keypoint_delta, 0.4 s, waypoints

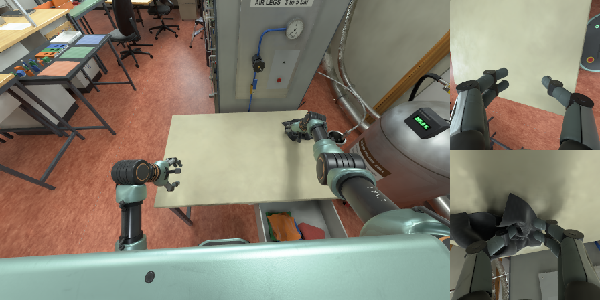R 398 691 614, 1 87 49, -98 -8 16, 28, tips 0 -23 145, 12 22 146, -12 22 147. L -201 589 287, 23 88 41, 4 41 -91, 55, tips 0 37 145, 12 -35 147, -12 -35 146. Base. Head -3 55. Camera 1492, 0 82 57, 100 0 0

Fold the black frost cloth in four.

R500498498504500499496500501t500500500i500500500m500500500 L500500501501503495500499503t500500500i500500500m500500500 B500500500 E499500
